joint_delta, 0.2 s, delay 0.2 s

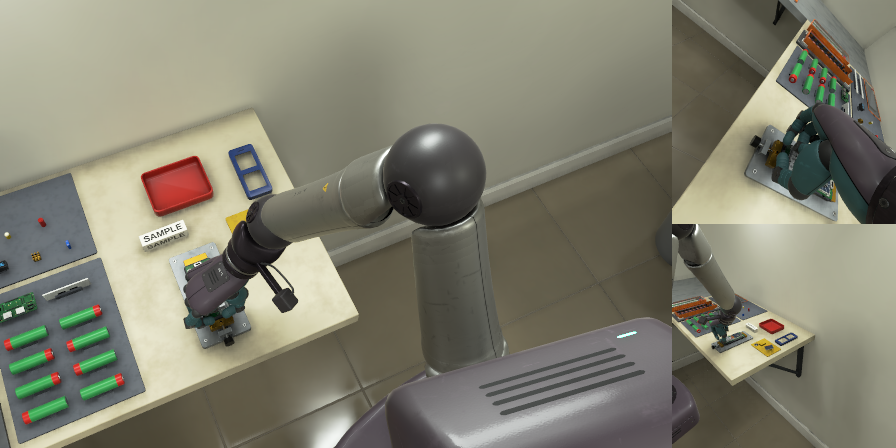R joints 5 29 17 118 -126 -33 64, 423 176 28, 0 0 -100, 19 98 0, 4, tips 17 33 106, 18 61 108, 7 43 74, -10 40 66, -22 39 59. Torso joints 648. Base. Camera -17 304 1089, 39 -31 -87, -58 -81 3

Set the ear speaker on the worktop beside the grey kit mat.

R485556445333393367652503t500498501i499502500m500500499r500501499l501501499
